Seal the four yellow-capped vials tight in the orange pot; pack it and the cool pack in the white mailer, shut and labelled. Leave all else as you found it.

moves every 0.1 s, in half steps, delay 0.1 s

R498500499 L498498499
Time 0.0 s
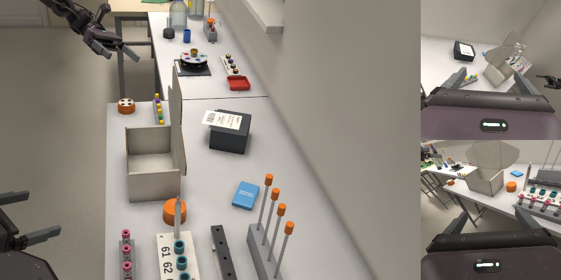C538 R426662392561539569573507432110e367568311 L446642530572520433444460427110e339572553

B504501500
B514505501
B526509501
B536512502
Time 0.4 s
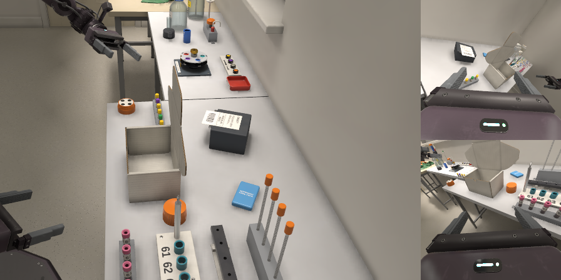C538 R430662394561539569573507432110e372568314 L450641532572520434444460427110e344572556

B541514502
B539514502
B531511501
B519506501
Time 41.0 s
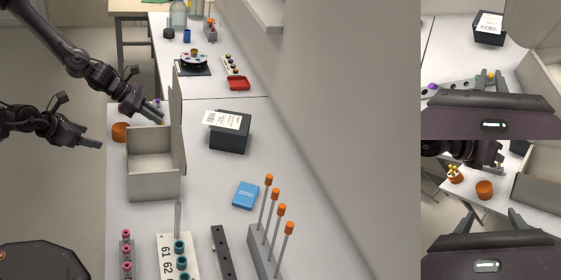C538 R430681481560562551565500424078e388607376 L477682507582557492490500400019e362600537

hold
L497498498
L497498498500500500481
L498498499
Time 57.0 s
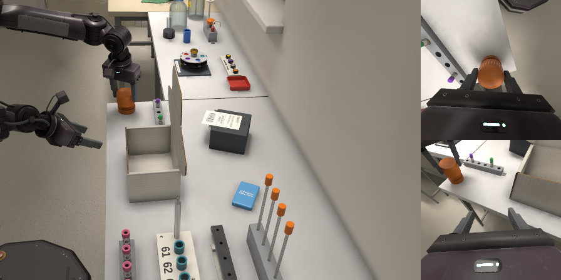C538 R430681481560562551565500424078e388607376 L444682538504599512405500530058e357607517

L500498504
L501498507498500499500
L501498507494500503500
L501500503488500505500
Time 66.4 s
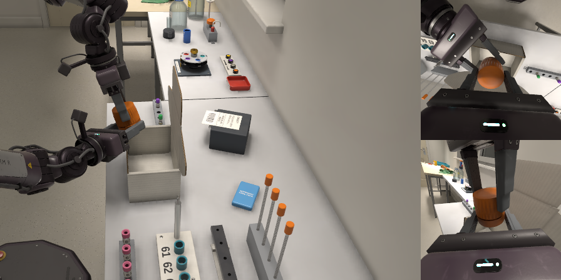C538 R462651459551508586582466454058e409591349 L458644457532594489478519596058e401591530

L497498501521562491500
L497498501527582490500
L497498501532592488500
L497496501533596487500
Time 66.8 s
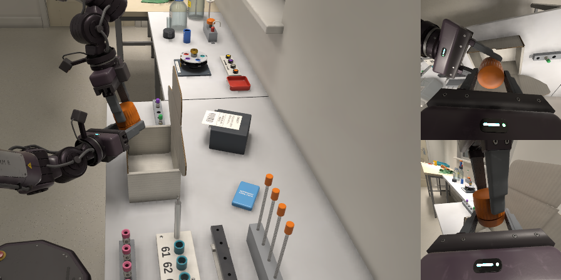C538 R462651458551508586582466454058e409591349 L458644457532594489526503596058e406585533

L497496501532598488500
R497500501 L497498501532598488500e529460514
L498496499533598487500
L498496499533598487500
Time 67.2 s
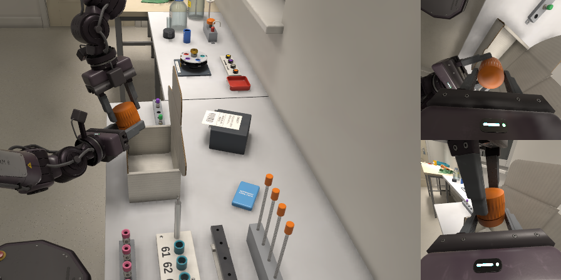C538 R462651458551508586582466454058e409591349 L458644457532594489578480559058e410579536

L497496501532598488500
L496496500532600488500
L496496500533600487500
L496496500533598487500
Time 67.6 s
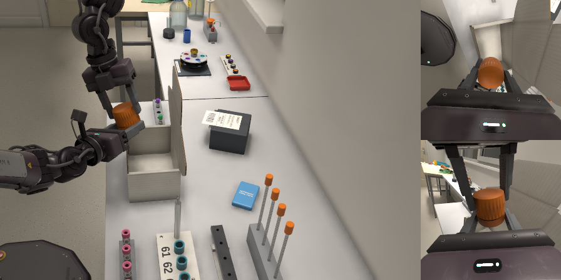C538 R462651458551508586582466454058e409591349 L458644457532594489593466484058e415572537

L498496499532598488500e525458500
L498496499532598488500
L497496501533600487500
L496496500533600487500
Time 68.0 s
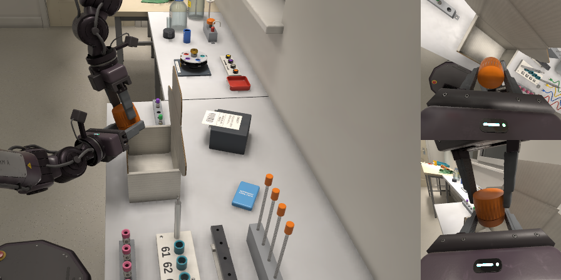C538 R462651458551508586582466454058e409591349 L459644457532594489543475413058e422562537

L496496500532598488500
L496496500532598488500
L497496501532598488500e519454490
L497496501532598488500
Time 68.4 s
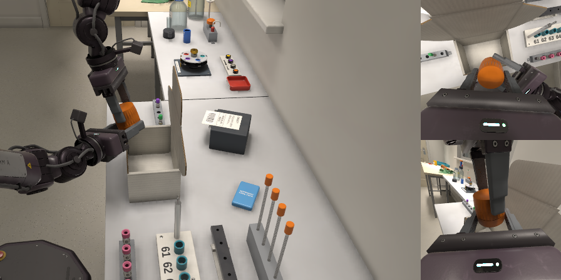C538 R462651459551508586582466454058e409591349 L458644457532594489478496402058e425556536

L497494501533600487500
L496496500533600487500
L496496500532598488500
L497496501532598488500
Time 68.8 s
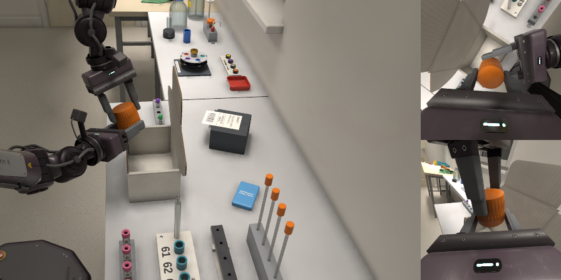C538 R462651459551508586582466454058e409591349 L458644457532594489414524454058e430544531

L497494501534598489500
L496494502535598488500
L497496501532594488500e512452470
L496496502526576492500
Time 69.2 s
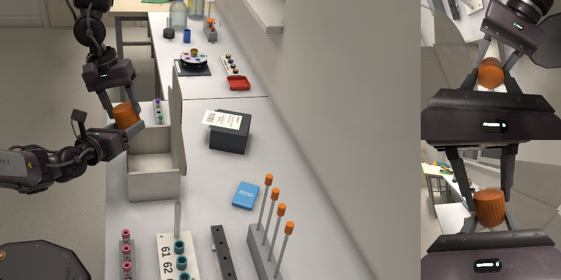C538 R462651459551507586582466454058e409591349 L458644457532594489411534530058e433534525

L497494501516550493500
L496496502507526495500
L496496502
hold
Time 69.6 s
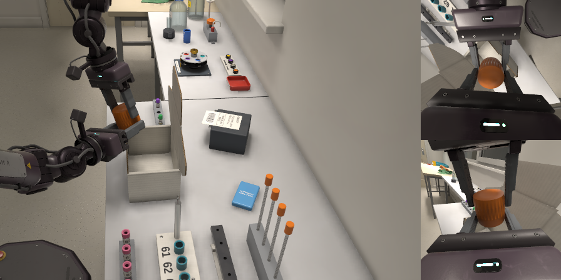C538 R462651459552507585582466453058e409591349 L458644457532594489426533559058e433531523

L496496502500502500500
hold
hold
L497496501506518497500
L497496501512532495500
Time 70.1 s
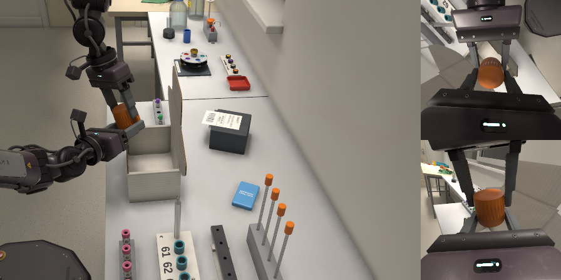C538 R462651459552507585582466453058e409591349 L458644457532594489427532560058e434530523

R497502501497496501500 L496496502509526496500
hold
hold
hold
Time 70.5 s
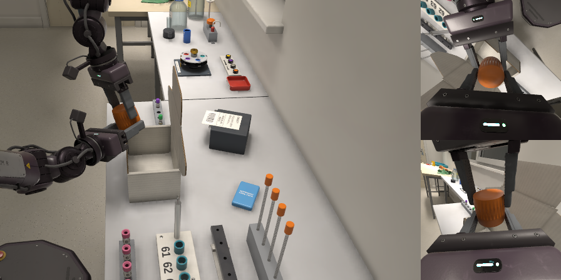C538 R462651458552507585582466453058e409591349 L459644457533594489435531570058e434529522

R497502501497496501524
hold
hold
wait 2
L499496502500502500500
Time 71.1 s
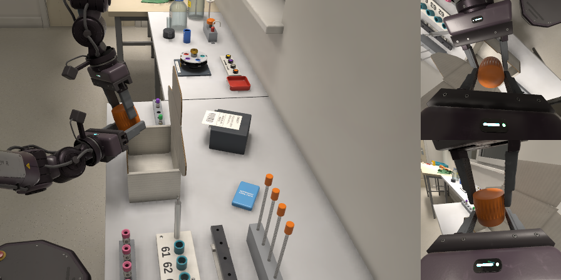C538 R462651458552508585582466453072e409591349 L458644457532594489437530571058e434529522

L499498502
hold
hold
hold
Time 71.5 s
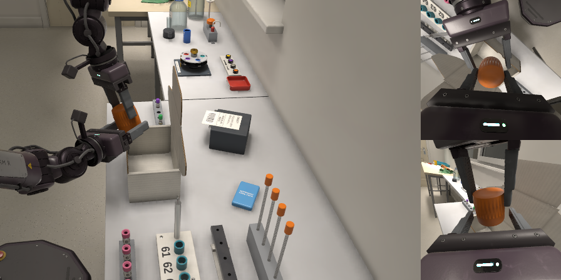C538 R462651458551508586582466455082e409591349 L458644457532594488437530572058e434528522

R478496469 L491480500495484501500
R465494436499502502500 L487466499490464506500
R475500419499514511500 L492476493482440508500
R499508417499528522500 L499496490475420511500
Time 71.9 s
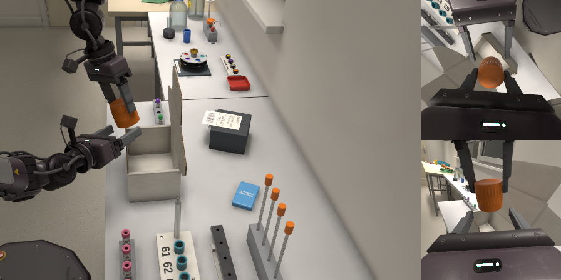C538 R458651447554511583582469451082e405586341 L457639456531594489420532550058e433529524

R520516420497540530500 L503508490474412513500
R533520422496548535500 L506510490474410513500
R536524424494550538500 L506510490473410510500
R536524421494550538500 L504510489473410510500
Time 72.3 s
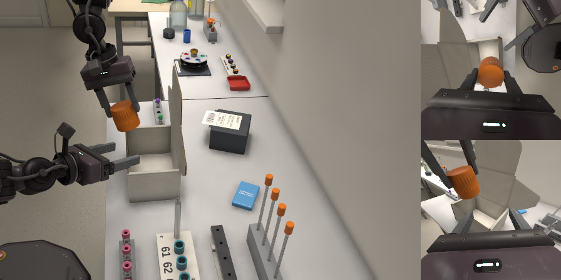C538 R464655429573530561567487427082e400582335 L459641454529595491405527482058e433540525

R532524419494550538500 L504510489476410509500
R527524424495548536500 L504508489476410509500
R522518432496542532500 L506508490476410509500
R517514450496532523500 L507508492476410509500
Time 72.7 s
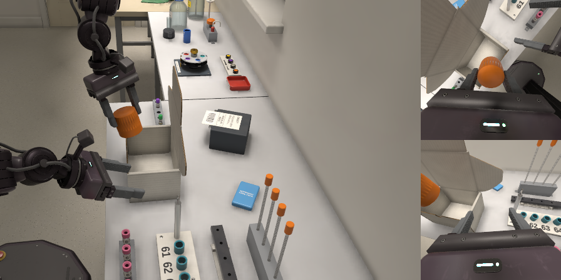C538 R471661412579553532539499408082e398579332 L460644451527596493439511422058e431550524

R509506473498518512500 L507508495477410508500e493534492
L509508496477408508500e494530490
L509508496479408509500e493534489
L511508497479410509500
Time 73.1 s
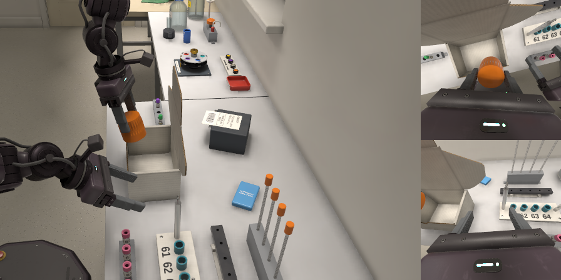C538 R472662408578557526531500405082e398578331 L463646450524597495503493400058e430557523

L513506498480410507500
L512506500480408507500
L512506502481408505500
L514506503483408506500
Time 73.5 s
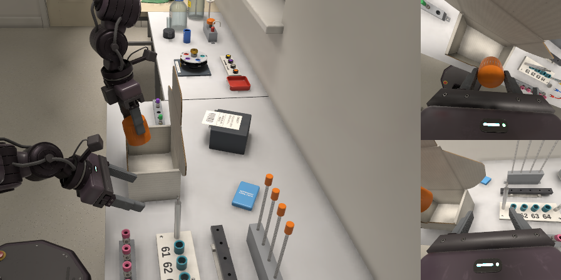C538 R472662408578557526531500405082e398578331 L466648449522597496567482428058e427565521

L515506502483408506500
L515506502484408504500
L514506503482408504500
L513506505482408504500
